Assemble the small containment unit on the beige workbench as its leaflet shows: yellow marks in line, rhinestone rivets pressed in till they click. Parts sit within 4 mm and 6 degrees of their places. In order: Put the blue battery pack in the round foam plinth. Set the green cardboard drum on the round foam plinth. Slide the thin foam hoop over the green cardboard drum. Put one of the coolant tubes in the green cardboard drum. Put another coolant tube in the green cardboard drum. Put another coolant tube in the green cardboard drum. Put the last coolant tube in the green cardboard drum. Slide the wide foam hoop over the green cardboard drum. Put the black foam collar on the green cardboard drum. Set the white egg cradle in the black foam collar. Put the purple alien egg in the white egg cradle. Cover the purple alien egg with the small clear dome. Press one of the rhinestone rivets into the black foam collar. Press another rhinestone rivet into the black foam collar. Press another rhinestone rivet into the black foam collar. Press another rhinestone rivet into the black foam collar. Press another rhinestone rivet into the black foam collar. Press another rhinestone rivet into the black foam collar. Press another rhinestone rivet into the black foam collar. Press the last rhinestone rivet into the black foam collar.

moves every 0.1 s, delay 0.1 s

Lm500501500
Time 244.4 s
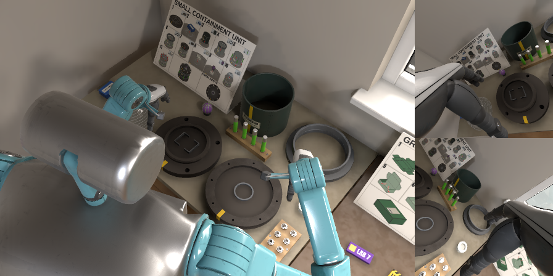C555 R560746393500600500534500594096t515488623i521606624m504606625e568735310 L465745448500600500466500406096t515512623i521394624m504394625e413750401

R501501506 L495503501500501500500t500494501i500506501m500506500e492501502
R501501515 L488507503500502500500t500489501i500511501m500512500e479502504
R502503527 L479513506500505500500t500489501i500512501m500512500e463502505
R503505538 L471518508500510500500t500487500i500512500m500512500e450502503
R503507544 L464522510500514500500t500488500i500511500m500512500
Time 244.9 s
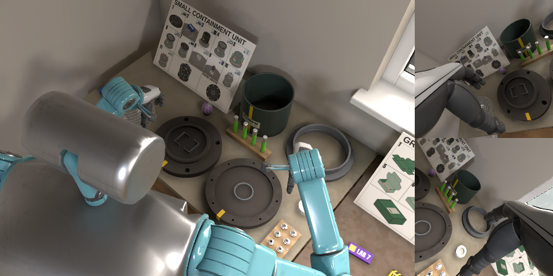C555 R561747401500600500534500594096t515488623i521606624m504606625e569735316 L459749449500600500461500408080t515501624i521406626m504406625e405750403

R503507546 L460524511500517500500t500495500i500503500m500502500
R503506540 L458525511500518499500t500484500i500510500m500506500
R502504531 L458526511499517499500t500497500i500503500m500503500
R501502519 L458526511500517500500t500490500i500507500m500505500
L458526511500517500500t500504500i500498500m500502500
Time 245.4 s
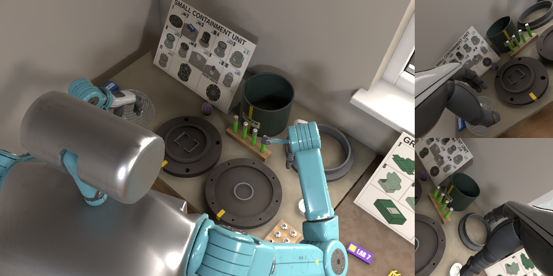C555 R562750422500600499534501594096t515488623i521606624m504606625e566736336 L436764456500600500433500426055t515487625i521418626m504416625e373751396

L458526511500517500500
L458526511500517500500
R501500500 L460525511500516500500
L462523510500515500500e483491496
L468519508500512500500
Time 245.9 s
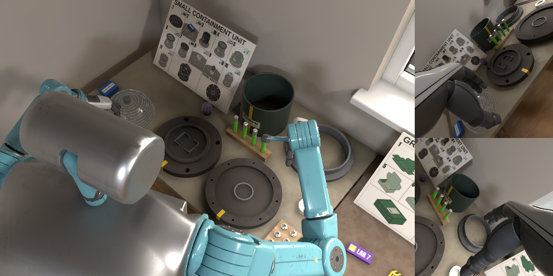C555 R563749422500600500534500594096t515488623i521606624m504606625e566736336 L416775462500600500415500447058t515490625i521416626m504416625e360746393

R500500500 L476515506500507500500
L486509504500503501500
hold
L499500500
L500500500
hold
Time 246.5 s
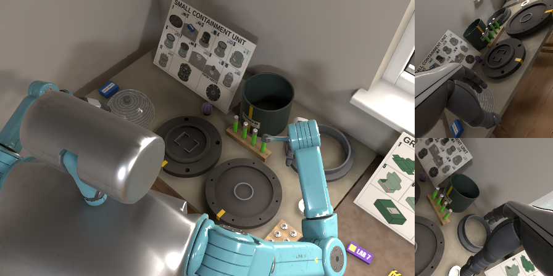C555 R563749422500600500534500594096t515488623i521606624m504606625e566736336 L408781464500600500411500455058t515490625i521416626m504416625e356744392

L500500500
hold
Re500503502 L500499500e499503501
R500499500 Le499505501
Re502505504 Le498506502
Re502505504 Le498506502
Re503507505 Le497508503
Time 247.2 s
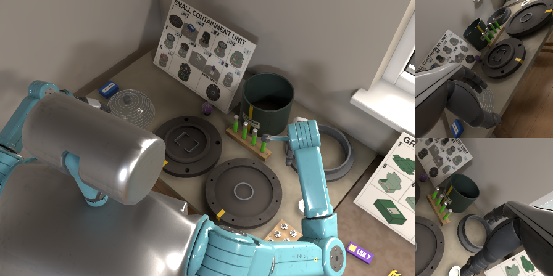C555 R563749422500600500534500594096t515488623i521606624m504606625e566738338 L408781464500600500411500455058t515490625i521416626m504416625e356746393

Re503508507 L500499500e497509503
Re504510508 Le497511504
R500499500e504510509 Le497511505
Re504511510 Le496512505
Re505511511 Le496513506
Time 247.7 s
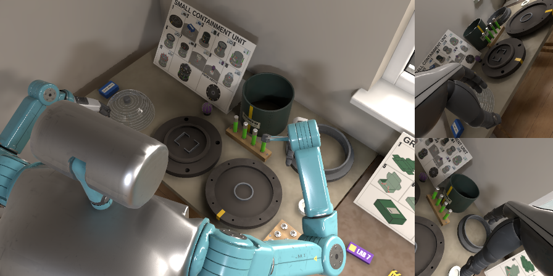C555 R563749422500600500534500594096t515488623i521606624m504606625e568743342 L408781464500600500411500455058t515490625i521416626m504416625e354751395

Re505512512 Le496514507
Re505512513 Le496515508
Re505512514 L500499500e496515508
R500499500e505512514 Le497515509
Re505511514 Le497515509
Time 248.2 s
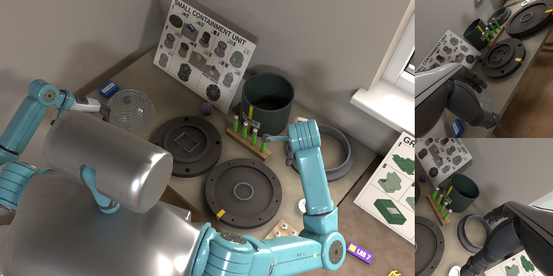C555 R563749422500600500534500594096t515488623i521606624m504606625e571750348 L408780464500600500411500455058t515490625i521416626m504416625e352759399

Re505511515 Le497514509
Re504511515 Le497514509
Re505509514 Le497513509
Re509505510 Le497513510
Re513501507 Le498514510
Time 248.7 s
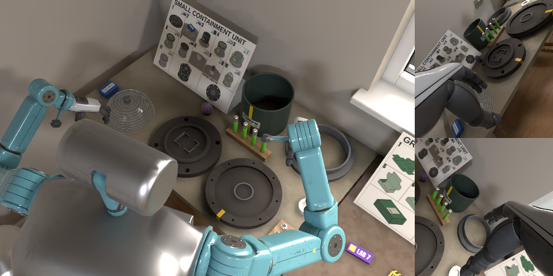C555 R563749422500600500534500594096t515488623i521606624m504606625e574755355 L408780464500600500411500455058t515490625i521416626m504416625e351766404

Re515498505 Le498514511
Re515497504 Le498513511
Re514497503 Le498513511
Re512497503 Le498512511
Re511498503 Le498512511
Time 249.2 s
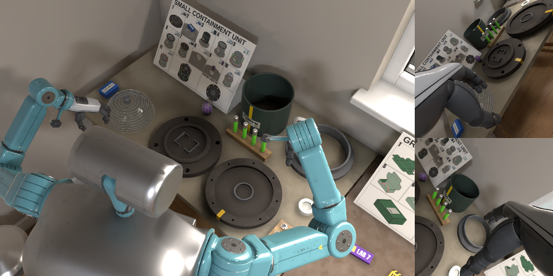C555 R563749422500600500534500594096t515488623i521606624m504606625e582753357 L408780464500600500411500455058t515490625i521416626m504416625e350773410

R500501500e510499504 L500501500e498512511
Re509500505 L500501500e498512512
Re507502507 Le499511513
Re506501505 Le499509511
Re505500503 L500500500e499507508
